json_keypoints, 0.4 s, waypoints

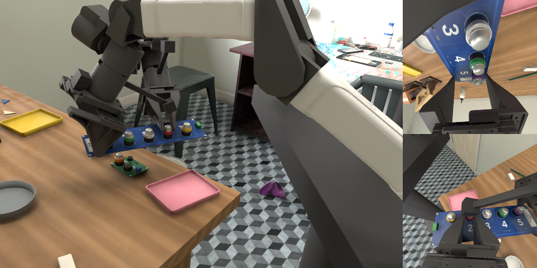R 424 -31 899, -18 70 -69, 98 20 -5, 19. L 557 5 878, 51 8 -86, -37 92 -13, 69. Camera 427 623 1212, -10 -89 -45, -99 7 8
{"right": {"points": [446.0, -115.4, 981.2, 405.0, -34.8, 900.0, 442.9, -26.8, 897.9]}, "left": {"points": [496.0, -5.4, 980.5, 540.8, 45.8, 872.1, 573.4, -36.2, 883.4]}}

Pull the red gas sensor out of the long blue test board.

{"right": {"points": [435.6, -119.9, 978.3, 408.1, -34.0, 897.9, 436.2, -27.9, 899.9]}, "left": {"points": [496.2, -4.9, 980.5, 543.0, 41.9, 872.9, 571.9, -30.9, 882.8]}}
